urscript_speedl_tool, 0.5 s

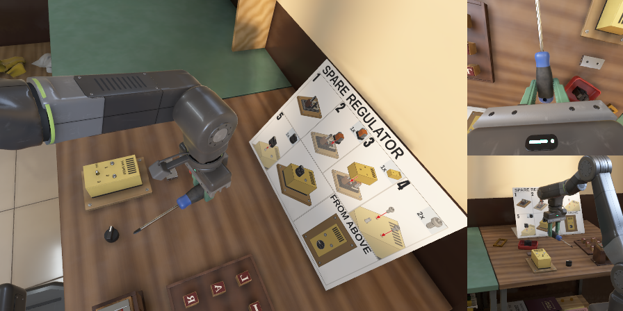R 1 536 290, 1 100 1, -61 0 79, 32. Camera 1363, 10 81 58, 99 -12 0

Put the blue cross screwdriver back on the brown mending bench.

speedl(in_tool([-0.029, -0.050, 0.123, 0.00, 0.04, 0.56]), a=5)
rq_move(202)
